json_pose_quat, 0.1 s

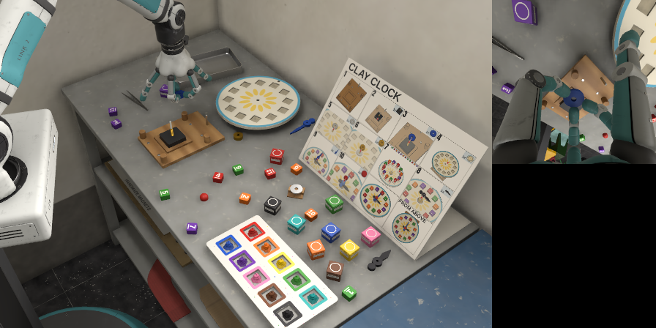R 458 456 886, 1 1 -100, 23 -97 -1, 28, tips 0 -23 133, 100 -32 140, 13 17 133, -13 17 132, -97 -32 141. Base. Camera 419 -855 1838, 12 72 -69, 98 -19 -3
{"arm": {"position": [0.458, 0.456, 0.886], "rotation": [0.005, -0.993, -0.116, -0.004], "gripper": 0.028, "thumb": [0.000, -0.023, 0.133], "index": [0.100, -0.032, 0.140], "middle": [0.013, 0.017, 0.133], "ring": [-0.013, 0.017, 0.132], "little": [-0.097, -0.032, 0.141]}, "base": [0.000, 0.000, 0.000]}

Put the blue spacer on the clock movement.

{"arm": {"position": [0.437, 0.414, 0.885], "rotation": [0.001, -0.991, -0.137, 0.001], "gripper": 0.013, "thumb": [0.000, -0.020, 0.131], "index": [0.103, -0.034, 0.138], "middle": [0.011, 0.015, 0.131], "ring": [-0.011, 0.015, 0.131], "little": [-0.094, -0.031, 0.142]}}
